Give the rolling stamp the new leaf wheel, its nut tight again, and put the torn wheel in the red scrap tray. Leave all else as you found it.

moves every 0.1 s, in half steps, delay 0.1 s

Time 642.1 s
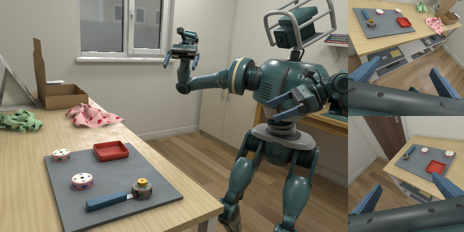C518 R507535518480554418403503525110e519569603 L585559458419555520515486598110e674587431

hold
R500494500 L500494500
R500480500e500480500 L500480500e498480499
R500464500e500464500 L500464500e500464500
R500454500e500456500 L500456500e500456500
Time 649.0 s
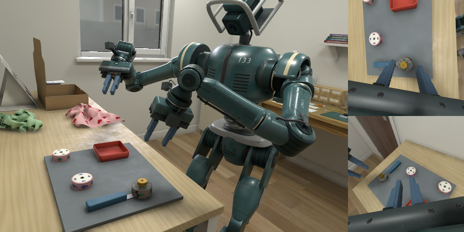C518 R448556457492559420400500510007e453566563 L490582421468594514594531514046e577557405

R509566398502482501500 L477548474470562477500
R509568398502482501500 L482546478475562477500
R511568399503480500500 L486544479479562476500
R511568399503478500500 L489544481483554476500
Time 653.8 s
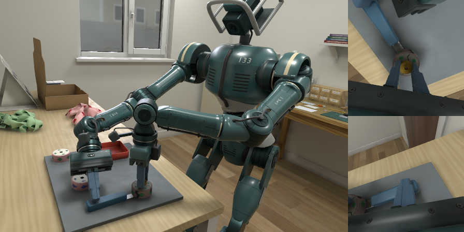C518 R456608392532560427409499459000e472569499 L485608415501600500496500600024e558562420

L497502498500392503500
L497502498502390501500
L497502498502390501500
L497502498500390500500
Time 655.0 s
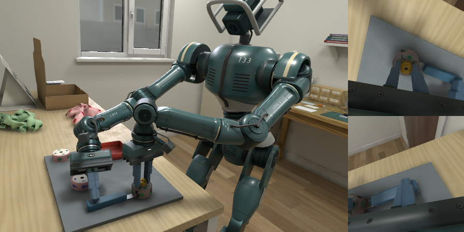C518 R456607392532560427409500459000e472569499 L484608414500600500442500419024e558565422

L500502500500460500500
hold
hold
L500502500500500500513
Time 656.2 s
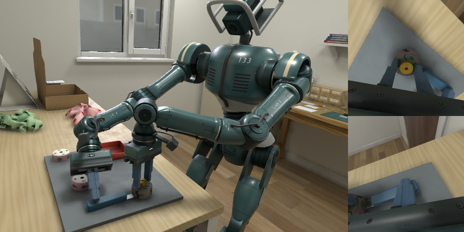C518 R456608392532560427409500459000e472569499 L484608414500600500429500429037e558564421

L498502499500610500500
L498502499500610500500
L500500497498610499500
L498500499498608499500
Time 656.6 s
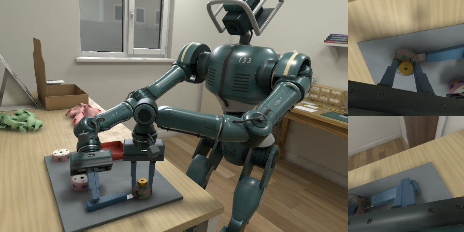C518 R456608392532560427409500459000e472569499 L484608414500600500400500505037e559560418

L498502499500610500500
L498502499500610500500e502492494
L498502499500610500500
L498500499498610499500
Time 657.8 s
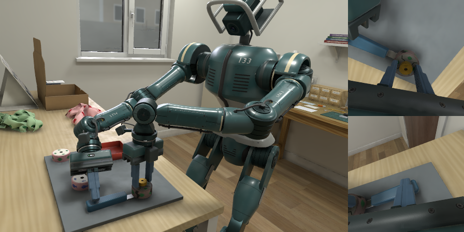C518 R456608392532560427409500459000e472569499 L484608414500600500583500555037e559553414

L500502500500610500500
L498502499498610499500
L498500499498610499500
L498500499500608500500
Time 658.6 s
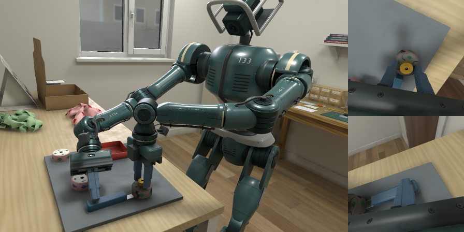C518 R456608392532560427409500459000e472569499 L484608414500600500553500415037e559549413

hold
hold
L498502499501498498463
hold
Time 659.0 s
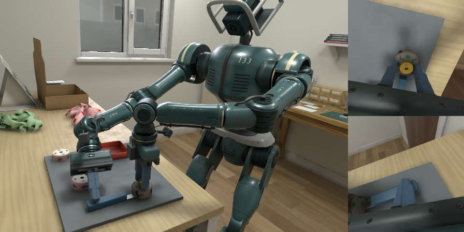C518 R456608392532560427409500459000e472569499 L484608414500600500549500413037e560549413

L500500500500500500500
hold
L500502500500492500500
L498500499500454500500
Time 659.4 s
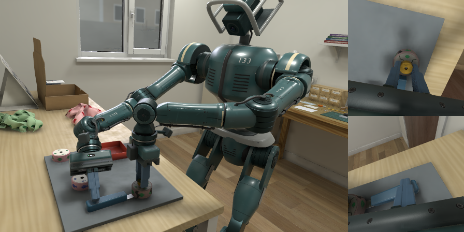C518 R456607392532560427409500459000e472569499 L484608414500600500550500414024e559549413

L498500499500414500500e499512504
L498500499502394501500
L498500499502392501500
L498500499502390501500
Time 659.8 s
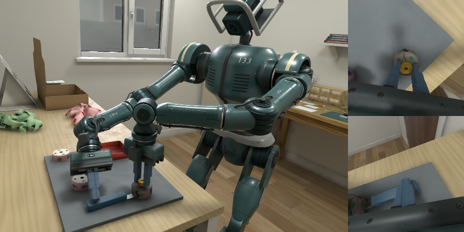C518 R456608392532560427409500459000e472569499 L484608414500600500592500461024e559551414

L497502500502390501500
L497502500502390501500
L498502499500392503500
L498502499500392503500
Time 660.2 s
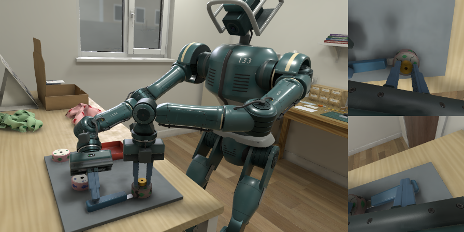C518 R456608392532560427409499459000e472569499 L484608414501600500591499542024e559552415

L498500499500390503500e502516504
L498502499500390503500
L498502499500392503500
L497502498502392501500
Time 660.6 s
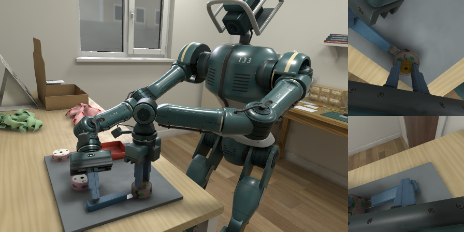C518 R456608392532560427409500459000e472569499 L485608415500600500530500595024e559555416

L497502498502392501500
L497502498499392502500
L497502498500390500500
L497502498502390501500
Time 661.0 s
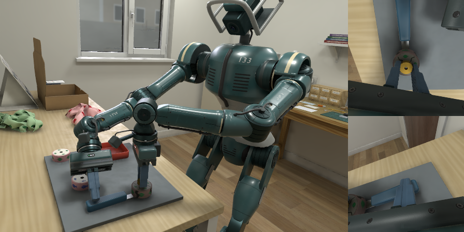C518 R456607392532560427409500459000e472569499 L484608415501600500460500592024e559556416

L498502496500390503500e499520507
L498502496499390502500
L498502496499392502500
L500502497500390503500
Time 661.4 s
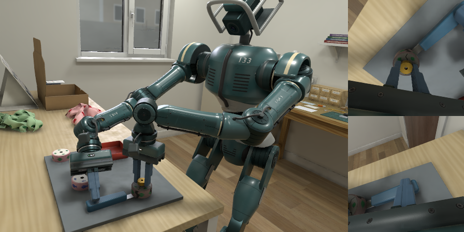C518 R456607392532560427409500459000e472569499 L484608415501600500402501522024e558560419

L500502497500390503500
L498502499500390500500
L498502499500390500500
L500502497502392501500
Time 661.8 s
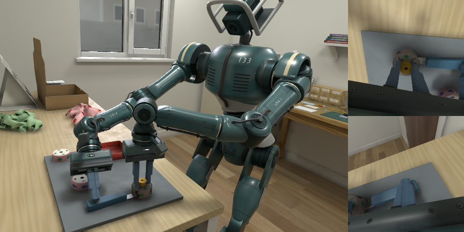C518 R456607392532560427409500459000e472569499 L484608415501600500418500442024e558563421

L500502497502400501500e499520514
L500502500499438502500
L500502500499478502500
hold
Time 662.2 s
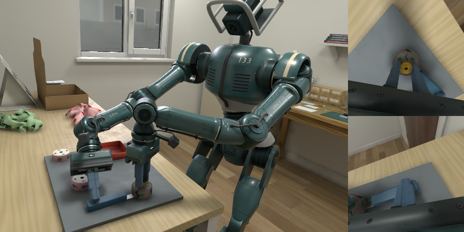C518 R456607392532560427409500459000e472569499 L484608414500600500463500407024e558565423

hold
L500502500500502500513
hold
hold
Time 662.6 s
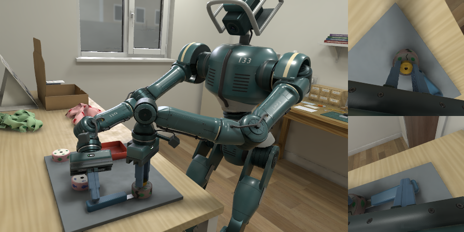C518 R456608392532560427409500459000e472569499 L484608414500600500464500407033e558566422

hold
L498502499500508500500
L498500499500546500500
L498500499500588500500
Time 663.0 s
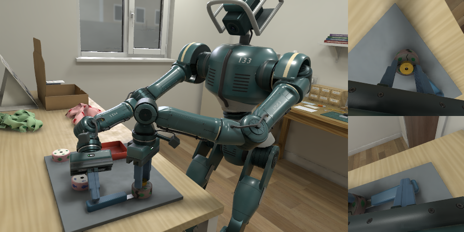C518 R456608392532560427409500459000e472569499 L484608415500600500458500409037e558565422

L498502499501606498500
L498502499500608497500
L498500499498608499500
L498502499500610500500
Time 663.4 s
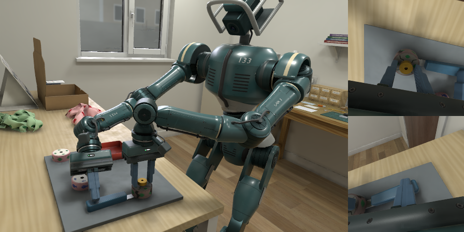C518 R456608392532560427409500459000e472569499 L484608414500600500406500467037e558561419

L498500499500610500500
L498502499500608500500
L498500499500610500500
L500502497500610500500e501494496
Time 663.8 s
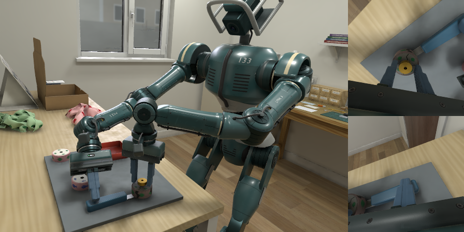C518 R456608392532560427409500459000e472569499 L484608415500600500412500548037e559558417

L500502500500608500500
L500502500498608499500
L498500499498610499500
L498500499500610500500
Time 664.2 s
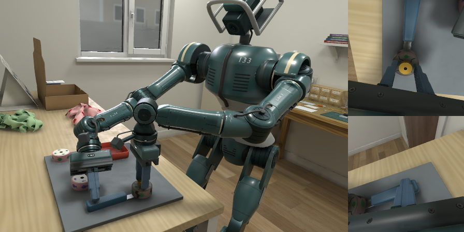C518 R456608392532560427409500459000e472569499 L484608414500600499476501597037e559556416

L498502499500608500500
L498502499498610499500
L498502499498610499500
L500500497501610498500
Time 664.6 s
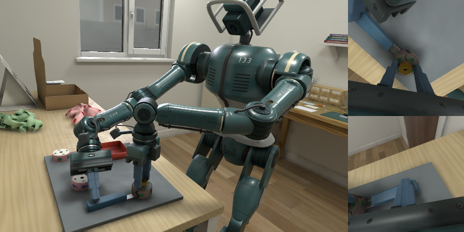C518 R456608392532560427409500459000e472569499 L484608415500600499556501583037e559553415

L500500497501610498500
L498502499500608500500e501498498
L498502499500610500500
L500502500498610499500
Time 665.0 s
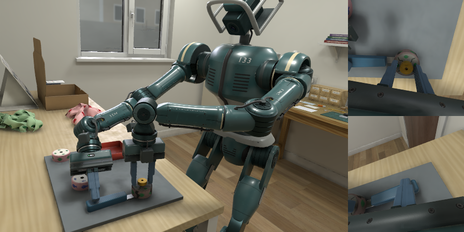C518 R456608392532560427409500459000e472569499 L484608415500600500599500514037e559551414

L498500499498610499500
L498500499500610500500
L498502499500608500500
L498502499498602499500
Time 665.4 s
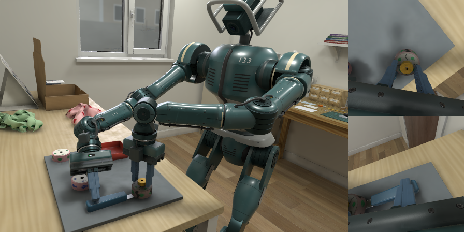C518 R456608392532560427409500459000e472569499 L484608414500600500577500436037e560549413

L498502499498562499500
L500502500500522500500
hold
hold
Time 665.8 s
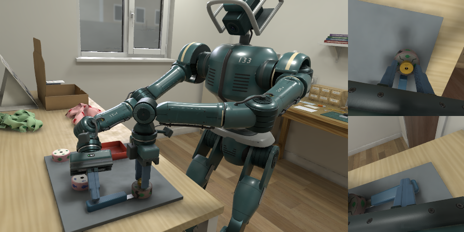C518 R456608392532560427409500459000e472569499 L484608414500600500546500411037e560548413

L498502499500498500463
hold
hold
hold
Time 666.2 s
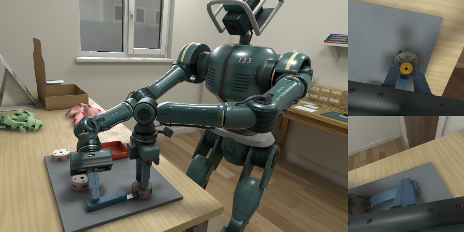C518 R456608392532560427409500459000e472569499 L484608414500600500547500412025e560549413

L498500499501492498500
L497500500501454498500
L497500500502414501500
L498500499502396501500e500514503
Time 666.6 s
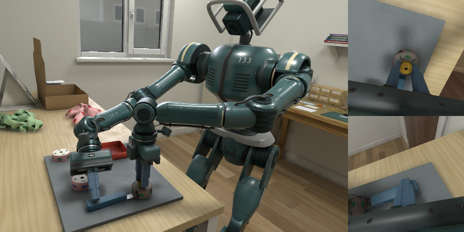C518 R456607392532560427409500459000e472569499 L484608415500600500567500426024e559549414

L500500497502392501500
L498500499502390501500
L498502499502390501500
L498502499502390501500
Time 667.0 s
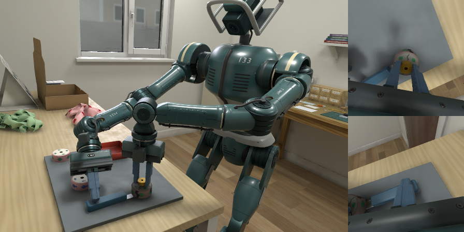C518 R456607392532560427409500459000e472569499 L484608414500600500600500499024e559551414

L498502499500390503500
L498502499500392503500
L498500499500390503500
L498502499500390503500
